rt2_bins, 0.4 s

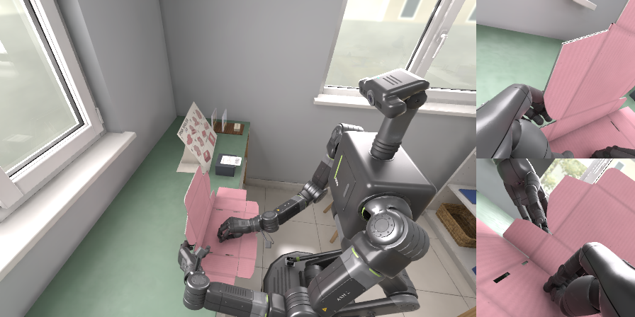R 488 46 752, 66 17 -74, 71 18 68, 0, tips 12 48 121, 23 48 125, 3 53 126, -13 47 121, -28 49 109. L 559 129 824, -25 -82 -51, -96 26 6, 51, tips 15 -13 124, 21 -79 125, 4 -79 125, -12 -81 122, -27 -83 109. Base. Camera 378 580 1611, 8 -79 -61, -99 -13 3

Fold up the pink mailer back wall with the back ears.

0 128 128 128 128 128 128 255 128 128 128 128 128 128 128 128 128 128 128 128 128 128 128 115 127 125 151 89 90 124 128 128 128 128 127 127 128 128 129 128 128 128 128 128 128 128 128 128
